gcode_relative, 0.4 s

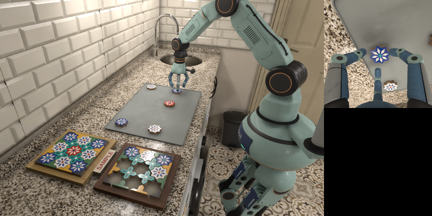R 377 -391 46, -1 0 -100, 90 43 -1, 62, tips 0 -39 147, 33 20 147, -34 19 147. Base. Camera 485 795 596, -1 -86 -51, -100 0 3

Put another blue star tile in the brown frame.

G91 G1 X-0.3 Y-0.1 Z-2.5 A0.0 B0.0 C0.0 S61.9
